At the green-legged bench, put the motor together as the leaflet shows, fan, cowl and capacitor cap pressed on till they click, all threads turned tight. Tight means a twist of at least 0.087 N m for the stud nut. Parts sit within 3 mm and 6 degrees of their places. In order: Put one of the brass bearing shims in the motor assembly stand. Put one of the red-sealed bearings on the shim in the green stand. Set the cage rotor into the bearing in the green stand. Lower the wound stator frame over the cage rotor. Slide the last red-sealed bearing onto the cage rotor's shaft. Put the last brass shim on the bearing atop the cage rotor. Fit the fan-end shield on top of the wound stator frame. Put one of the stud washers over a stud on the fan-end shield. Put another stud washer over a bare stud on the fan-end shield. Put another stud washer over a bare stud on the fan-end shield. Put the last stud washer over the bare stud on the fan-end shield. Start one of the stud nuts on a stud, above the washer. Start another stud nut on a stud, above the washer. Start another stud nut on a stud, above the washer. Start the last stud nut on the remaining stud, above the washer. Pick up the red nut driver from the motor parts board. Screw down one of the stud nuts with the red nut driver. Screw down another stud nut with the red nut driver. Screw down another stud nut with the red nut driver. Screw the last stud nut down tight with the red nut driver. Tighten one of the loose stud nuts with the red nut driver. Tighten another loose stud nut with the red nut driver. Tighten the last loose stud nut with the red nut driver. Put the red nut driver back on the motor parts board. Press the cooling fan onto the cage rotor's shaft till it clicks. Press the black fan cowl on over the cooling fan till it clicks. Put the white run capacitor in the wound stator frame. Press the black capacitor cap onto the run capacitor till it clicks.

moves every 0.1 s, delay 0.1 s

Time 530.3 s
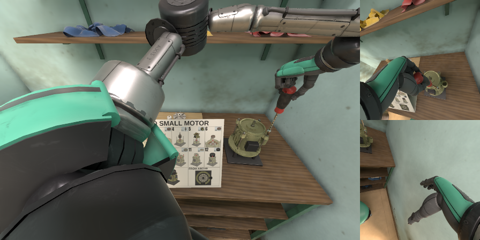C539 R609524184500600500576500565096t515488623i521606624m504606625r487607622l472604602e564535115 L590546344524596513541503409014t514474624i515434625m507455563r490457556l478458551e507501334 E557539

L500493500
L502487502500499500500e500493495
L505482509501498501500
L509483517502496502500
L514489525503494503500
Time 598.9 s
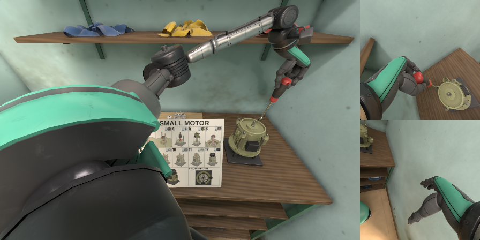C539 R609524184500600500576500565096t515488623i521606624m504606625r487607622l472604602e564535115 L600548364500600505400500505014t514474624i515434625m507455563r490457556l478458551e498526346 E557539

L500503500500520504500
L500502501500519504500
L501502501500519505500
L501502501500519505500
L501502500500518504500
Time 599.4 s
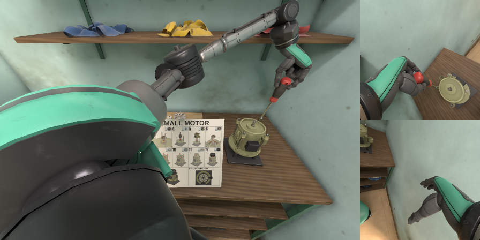C539 R609524184500600500576500565096t515488623i521606624m504606625r487607622l472604602e564535115 L600548364497600507408494539014t514474624i515434625m507455563r490457556l478458551e507525342 E557539

L500502500500511503500
hold
hold
hold
L500495501499498500500
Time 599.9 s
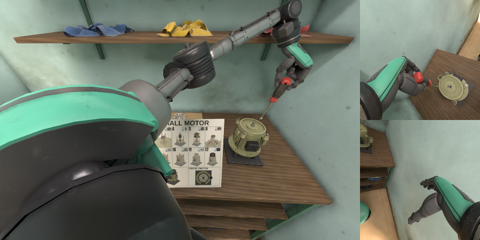C539 R609524184500600500576500565096t515488623i521606624m504606625r487607622l472604602e564535115 L600548363495600507414492551014t514474624i515434625m507455563r490457556l478458551e514524338 E557539

L500490501499494500500
L499490500499481497500
L498494499500466494500
L496498499500455492500t506463484
L496499499500449491500e459503515
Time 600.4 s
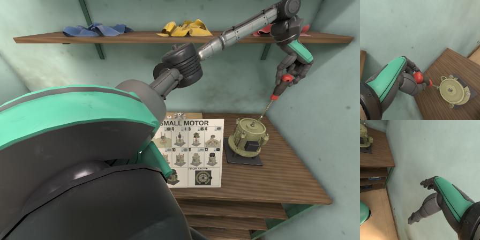C539 R609524184500600500576500565096t515488623i521606624m504606625r487607622l472604602e564535115 L600545364498600505402497520014t514474624i515434625m507455563r490457556l478458551e506525342 E557539

L498500499499446490500e469498509
L500500498499445489500
L501500497500444489500
L500500498500442490500
L500499498500441489500e529491490
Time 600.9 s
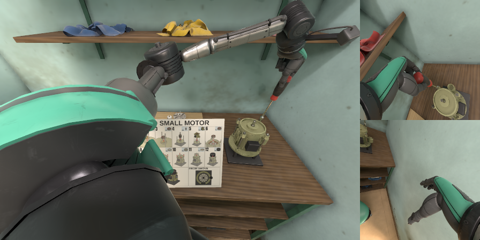C539 R609524184500600500576500565096t515488623i521606624m504606625r487607622l472604602e564535115 L599545364509599507421511439014t515474624i515434625m507455563r490457556l478458551e494525347 E557539

L500499499500440489500
L500498499500439489500
L501499498500438490500e554495470
L501499497500451493500
L500499497500474497500
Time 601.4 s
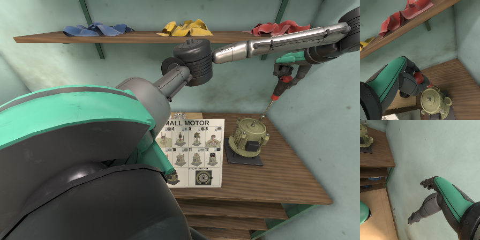C539 R609524184500600500576500565096t515488623i521606624m504606625r487607622l472604602e564535115 L599545364515597519515517403014t515474624i515434625m507455563r490457556l478458551e513522338 E557539

hold
hold
hold
hold
L501500499500501501500
